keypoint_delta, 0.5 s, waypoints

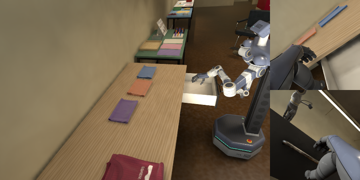R 883 1089 1614, -92 28 29, -26 -96 8, 69, tips 15 5 124, 21 89 125, 4 88 125, -13 89 122, -27 88 109. L 552 919 1503, -32 94 11, 89 34 -29, 69, tips 15 -5 124, 21 -89 126, 4 -89 125, -12 -89 122, -27 -89 109. Base. Camera 1801, -5 54 84, 100 9 0

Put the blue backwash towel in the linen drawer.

R488372514513515496500520500t500500500i500500500m500500500r500500500l499503499 L496498500495499501503502499t500500500i500500500m500500500r500500500l500498500 B500500500
